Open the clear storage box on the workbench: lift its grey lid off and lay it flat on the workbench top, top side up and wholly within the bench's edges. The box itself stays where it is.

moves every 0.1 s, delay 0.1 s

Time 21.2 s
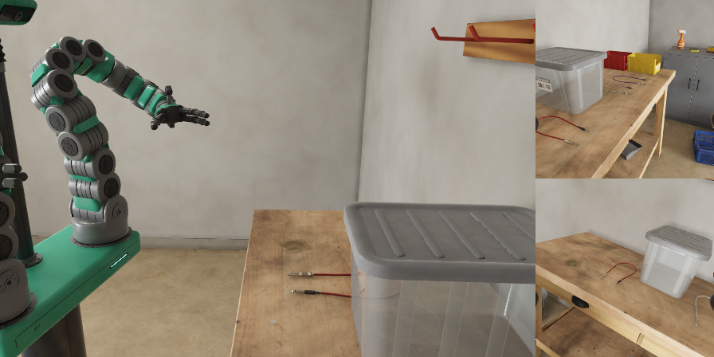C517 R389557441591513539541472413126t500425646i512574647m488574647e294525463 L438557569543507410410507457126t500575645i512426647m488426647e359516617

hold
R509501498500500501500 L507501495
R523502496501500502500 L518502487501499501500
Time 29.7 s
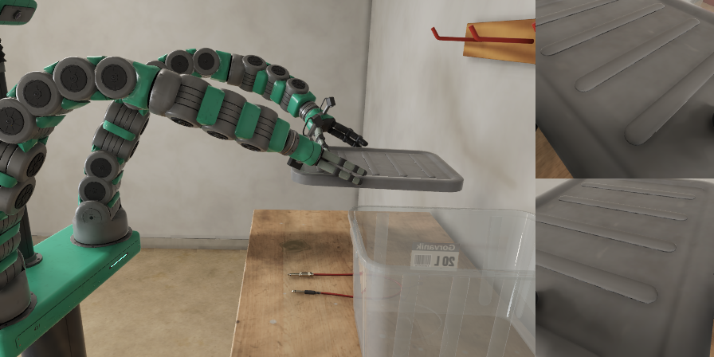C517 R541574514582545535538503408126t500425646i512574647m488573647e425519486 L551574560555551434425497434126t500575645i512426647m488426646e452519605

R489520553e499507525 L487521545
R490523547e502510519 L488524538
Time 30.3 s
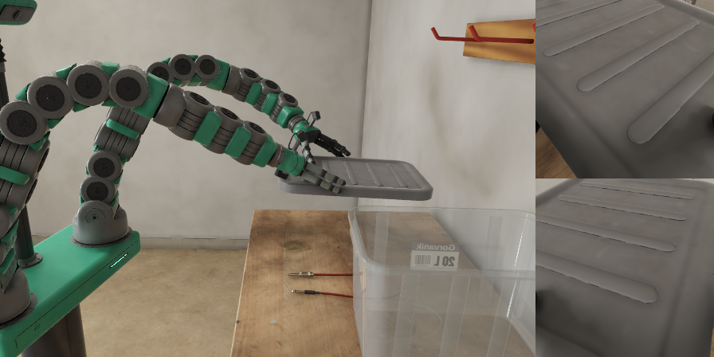C517 R536588536582546535538504408126t500425646i512574647m488574647e426524495 L546587582555551434425497434126t500575646i512426647m488427647e449525621

R497523521 L495525511500502500500t500499500
R497531521 L495533511m500526506
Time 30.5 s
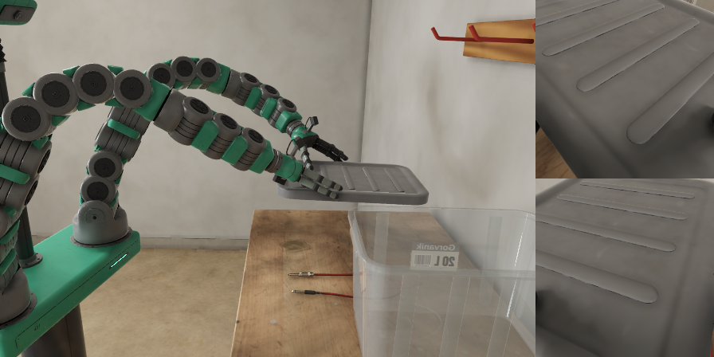C517 R535594540582545535538503408126t500425646i512574647m488573647e425528506 L544593586555551434425497434126t500575646i512426647m488427647e449530626

R496541522 L495542511
R497549520m500474506 L495549510
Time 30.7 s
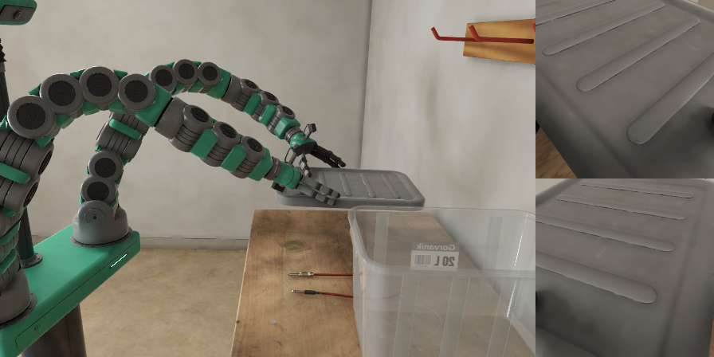C517 R534602544582545535538503407126t500425646i512574647m488573647e425535514 L544602589555551434425497434126t500575646i512426647m488427647e450535630

R498552517 L496552507
R499553514 L497552503
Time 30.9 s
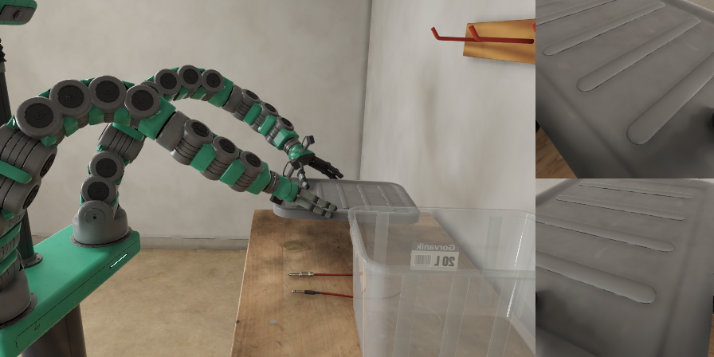C517 R533613546582546535538503407126t500425646i512574647m488572647e425544521 L543612592555551434425497434126t500575646i512426647m488427647e452542634

R499551511m500475506 L498552500m500525506
R500540509m500476506e508534508 L498542498
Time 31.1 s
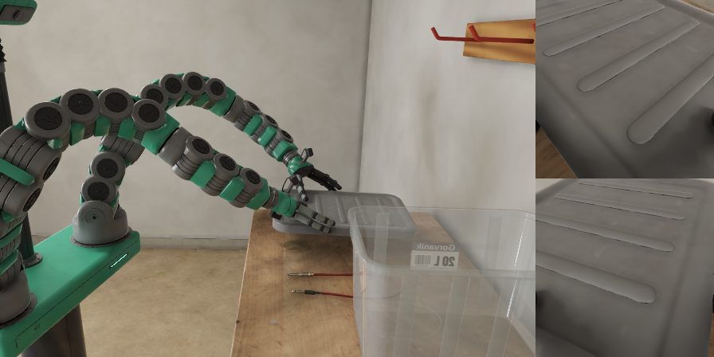C517 R533624547582545535538503407126t500425646i512574647m488572647e426553525 L543623593555551434425497434126t500575646i512426647m488427647e454549637

R501524507 L498526496
R502512507501497499500e500519503 L499515495m500524506
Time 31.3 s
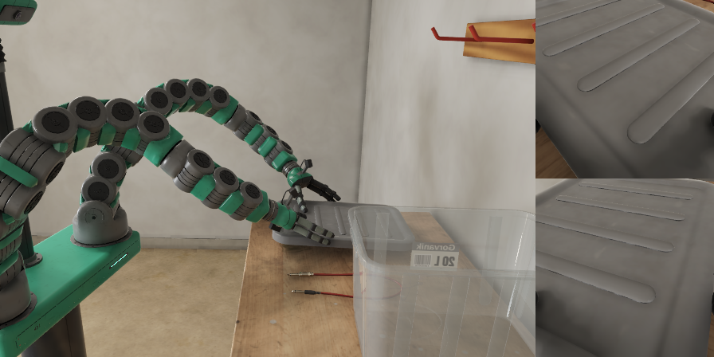C517 R533629547582545535538503408126t500425646i512574647m488572647e426557526 L543629594555551434425497434126t500575646i512426647m488428647e454552638

R501510507m500477505e493526505 L499512495t500501500
R500512507500497500500m500478505e492528503 L499512495
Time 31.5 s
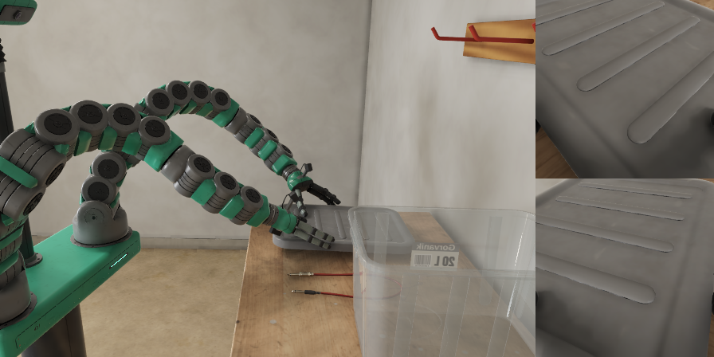C517 R533631547582545535538503408126t500425646i512574647m488572647e425563528 L543632594555551435425497434126t500575646i512426647m488427647e455555639

R499514507500497501500e496523500 L498513495m500523507
R500514506e502514497 L498514494
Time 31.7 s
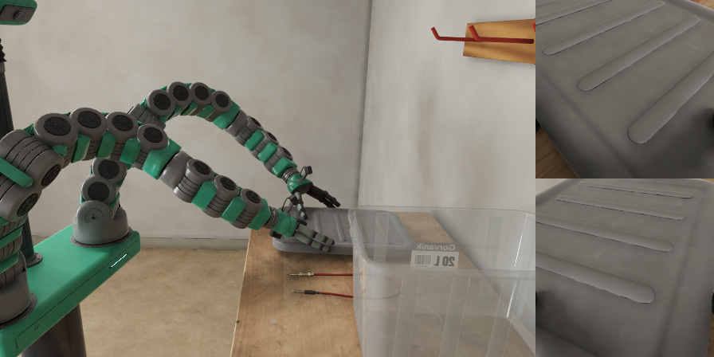C517 R533635547581546535538503408126t500425646i512574647m488572647e424568528 L543634594555552435425497434126t500576646i512426647m488428647e456557639

R501510507501497501500m500479505e506508496 L499512494m500522506
R501505506e505503496 L499507494
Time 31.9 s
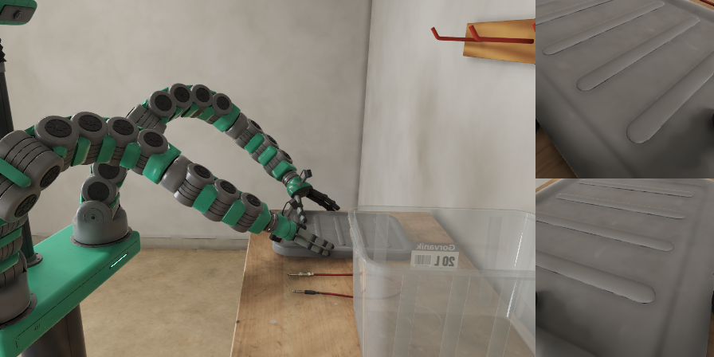C517 R533637547581547535539503408126t500425646i512574647m488572647e424569528 L543637594555552435425497434126t500576646i512426647m488427648e456559639

R500501507m500480505e503501498 Lt500499500
Re503501499
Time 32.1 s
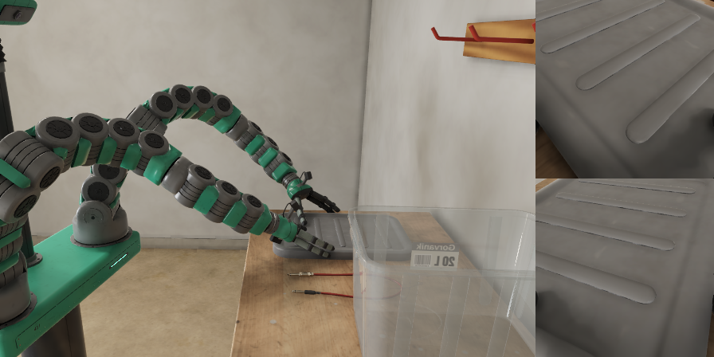C517 R533637547581547536539503408126t500425646i512574647m488572647e425569528 L542638594555552435425498434126t500575646i512426647m488427648e456560639

Rm500480505 Lm500522505
R501501503m500480505 L501500497
R505500497501497499500m500481505 L505499503
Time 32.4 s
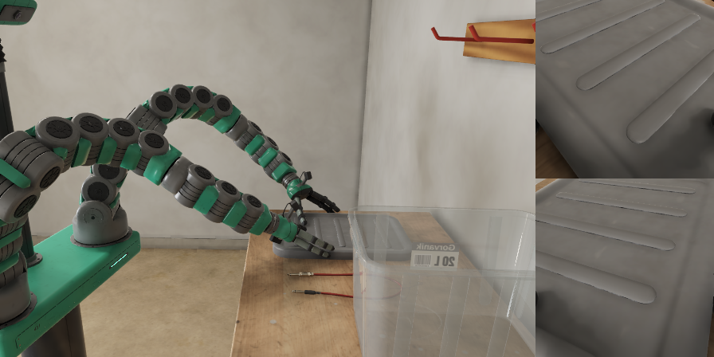C517 R533637547581547536539503408126t500425646i512574647m488573647e425570528 L542638594556552435425498434126t500575646i512426647m488427648e456560639

R507498491501498499500 L507497509m500520504
R505495488502499498500m500485504 L506493512m500516503
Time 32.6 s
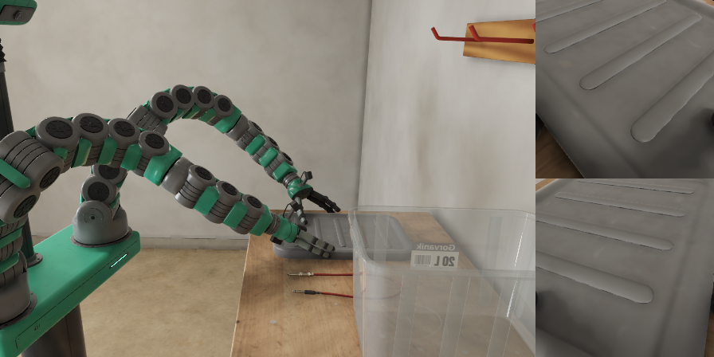C517 R534637546581547536539503408126t500425646i512574647m488569648e425570527 L543638595555552434424498435126t500575646i512426647m488432649e457560640

R501488488m500491503e504488493 L503486513m500509502
R496479489m500498501e504472493 L498477512m500501501
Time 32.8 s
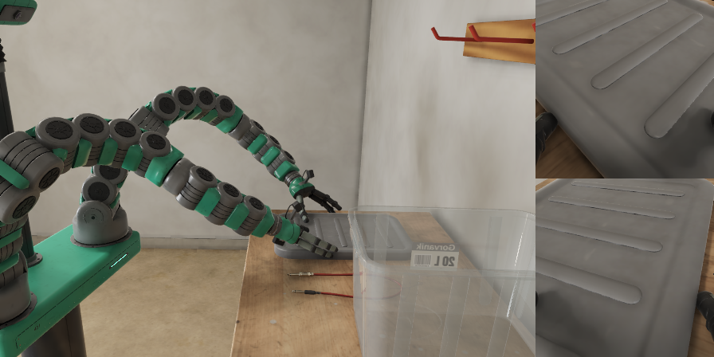C517 R535636543581545537540503408124t500425646i512574647m488559651e427568524 L545636598554552434424497435122t500575646i512426647m488444651e458559641

R490470491500499500500m500510498e498462494 L491469510m500487497e488474503
R482463493m500515496e485461498 L483462508m500483496e480467503
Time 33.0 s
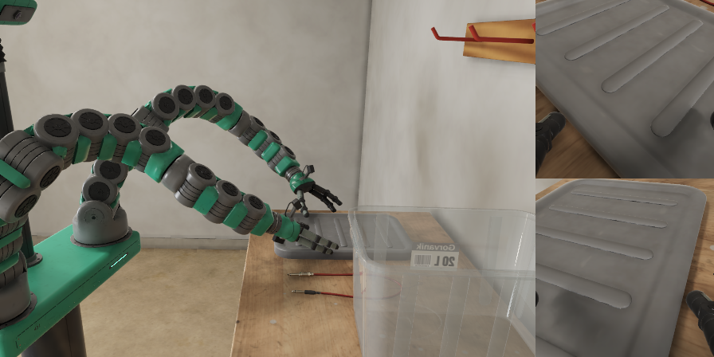C517 R534631541581544538540504409124t500425646i512574647m488557652e426560523 L544631600554551434424497436123t500575646i512426647m488444652e456554641

R476457497m500515495 L476458507m500484495e471465503
R471457497 L471456508e465466504
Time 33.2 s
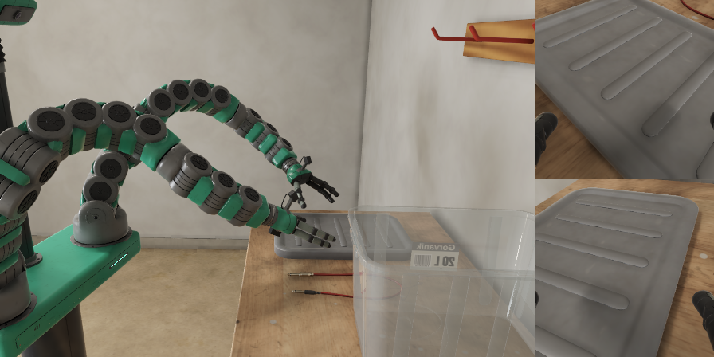C517 R530622539581544538541503409126t500425646i512574647m488567650e421552523 L540622602554551434424497436126t500575646i512426647m488433649e450546642

R468459497 L469458507
R468464497 L468466505
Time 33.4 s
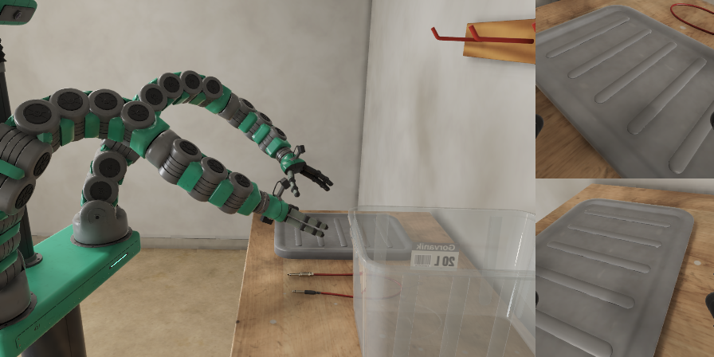C517 R523613539581544538541504409126t500425646i512574647m488573647e414545524 L533613604555551434424498435126t500575646i512426647m488427647e442539643

R471472498 L471473504
R479480499 L479481504
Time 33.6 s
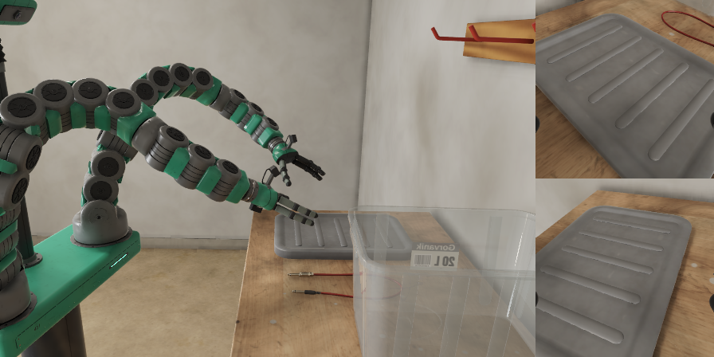C517 R517606538581544538541504409126t500425645i512574647m488574647e407539524 L527606604555551434424498435126t500575646i512426647m488426647e435534643

R486489499 L486488502
R494495499
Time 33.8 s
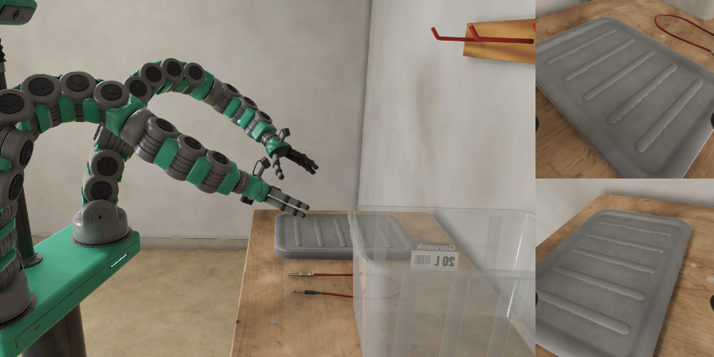C517 R513603538581544538541503409126t500425645i512574647m488574647e405538524 L524603605555551434424498435126t500575646i512426647m488426647e433533643

hold
hold
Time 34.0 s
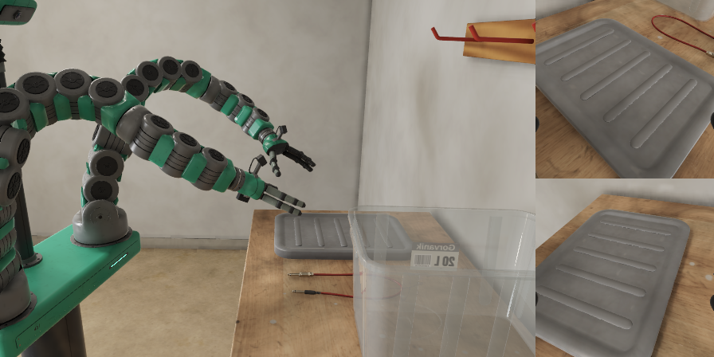C517 R511602538581545538541504409126t500425645i512574647m488574647e403537524 L522602605554551434424498436126t500575646i512426647m488426646e431532643

hold
hold
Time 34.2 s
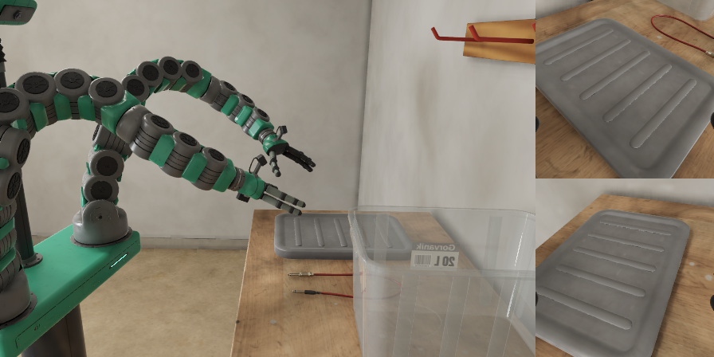C517 R512602538581545538541503409126t500425645i512574647m488574647e403537524 L522602605554551433423497436126t500575646i512426647m488426646e431532643

hold
hold
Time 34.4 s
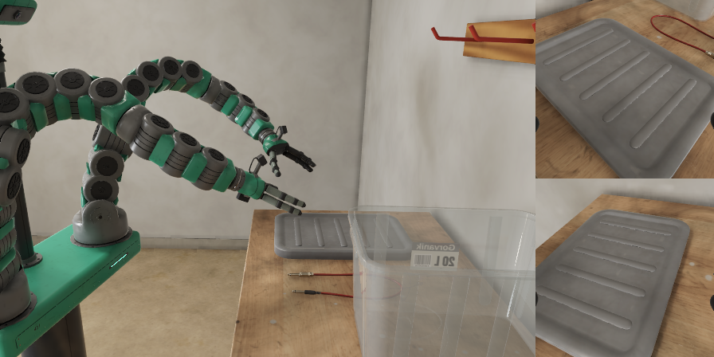C517 R512602538581545538541503409126t500425645i512574647m488574647e403537524 L522602605554551433423497436126t500575646i512426647m488426646e432532643

hold
hold
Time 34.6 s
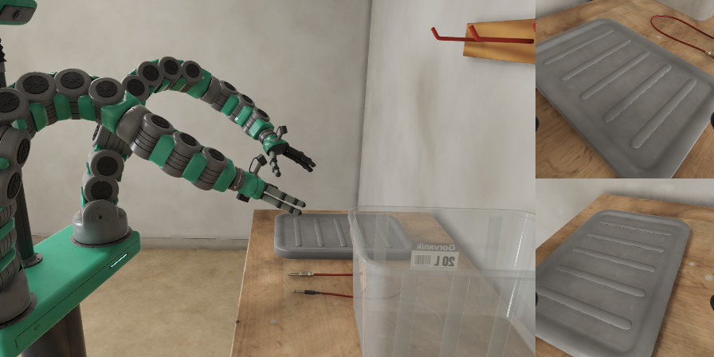C517 R512602538581545538541503409126t500425645i512574647m488574647e403537524 L522602605554551433423497436126t500575646i512426647m488426646e432532643

hold
hold
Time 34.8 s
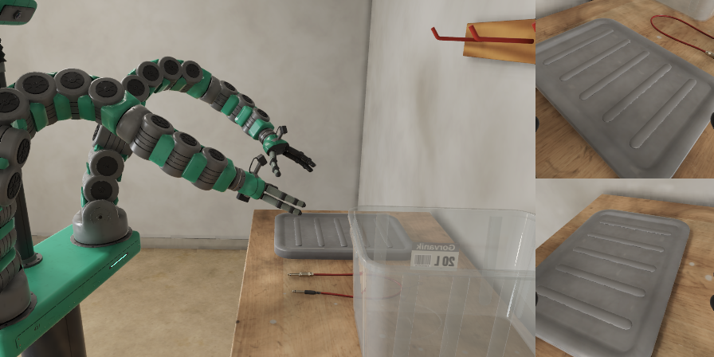C517 R512602538581545538541503409126t500425645i512574647m488574647e403537524 L522602605554551433423497436126t500575646i512426647m488426646e432532643

done
